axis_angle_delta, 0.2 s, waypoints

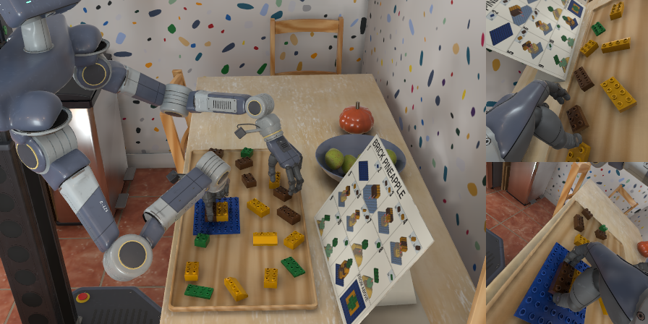R 411 1 773, -1 1 -100, -3 100 1, 57, tips 15 10 124, 23 83 125, 6 82 125, -10 43 56, -22 42 51. L 619 89 790, 0 0 -100, -66 75 0, 67, tips 15 -6 124, 24 -88 125, 6 -88 125, -10 -41 66, -22 -39 59. Base. Camera 512 -1271 1734, 0 84 -54, 100 -1 -2

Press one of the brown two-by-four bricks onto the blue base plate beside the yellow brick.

right position: 0.0 -0.1 -0.1; rotation: -0.34 0.41 0.84 0.2; gripper: 4.2; thumb: 0.3 3.9 -1.0; index: -0.1 -1.9 -0.3; middle: 0.0 -1.8 -0.5; ring: 0.0 0.0 0.0; little: 0.0 0.0 0.0
left position: 0.0 0.0 -0.6; gripper: 6.5; thumb: 0.0 -0.2 0.0; index: 0.0 0.3 0.0; middle: 0.0 0.2 0.0; little: 0.0 0.0 0.0
base: 0.0 0.0 0.0
